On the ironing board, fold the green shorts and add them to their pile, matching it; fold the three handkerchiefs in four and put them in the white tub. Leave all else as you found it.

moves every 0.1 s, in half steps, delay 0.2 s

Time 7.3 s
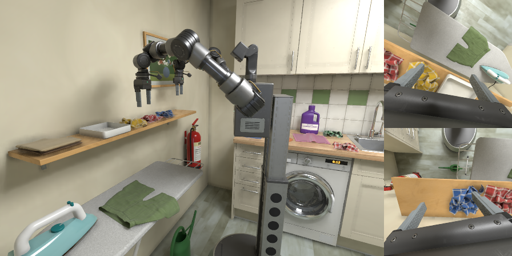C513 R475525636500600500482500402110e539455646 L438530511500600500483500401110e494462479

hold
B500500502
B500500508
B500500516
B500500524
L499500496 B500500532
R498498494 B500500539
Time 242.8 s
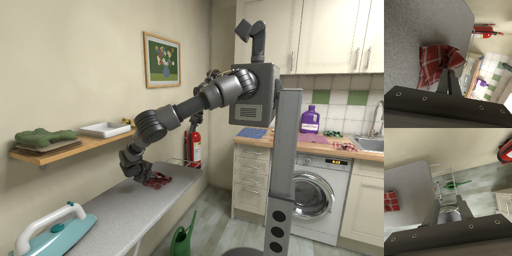C513 R498589596468594511542504591040e540494637 L447628508535557574534418547004e463540429

L496518491
L491534484
L491534484
L495522489500500500508
L498510494
R503500500501500502500
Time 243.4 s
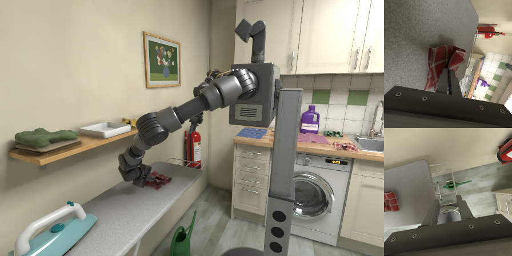C513 R498589596468594511542504591040e540494637 L445634505535557574534418547004e465544432

hold
R500500500 L500500500500500500506
L500498500
L500496500
hold
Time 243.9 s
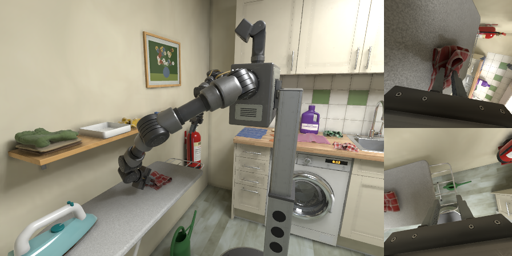C513 R498589596467594512542503591040e540494637 L445634505535557574534418547018e465544432

hold
L501498502
hold
hold
hold
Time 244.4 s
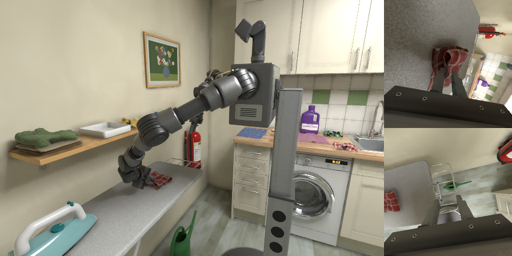C513 R498589596467594512542503591040e540494637 L445634505535557574534418547018e465544432

L494498487500500500503
L488496476500500500504
L485492472
L485488472498500501504
L482480471489498508500
L483470473476498515504
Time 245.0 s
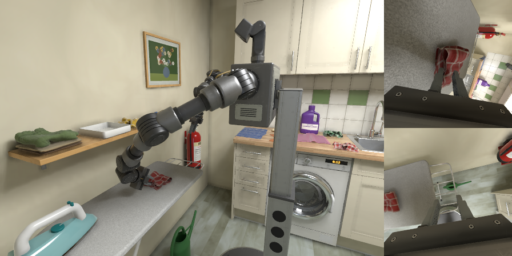C513 R498589596467594512542503591040e540494637 L443633500535557574534418547026e464542430

L485458469470498516500
L488452469470498516500e484418470
L492468481481498511500e492446481
L497486492e495478496
hold
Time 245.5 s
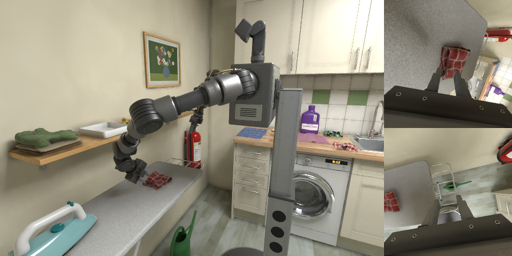C513 R498589596467594512542503591040e540494637 L439623493525576560542435564030e461525422

L498500501
hold
hold
hold
L500500503
